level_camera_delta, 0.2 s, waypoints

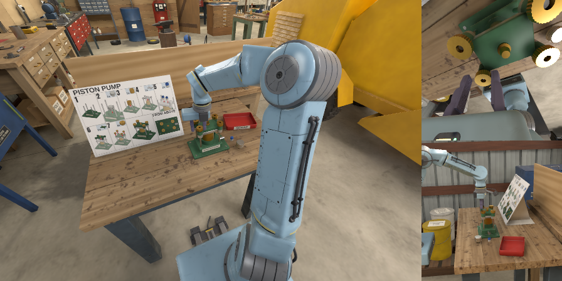R -32 419 523, 0 100 1, 98 0 18, 37. Base. Camera 573, 0 69 73, 100 0 0

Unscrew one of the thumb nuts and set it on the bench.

R500500500500505500500 B500500500
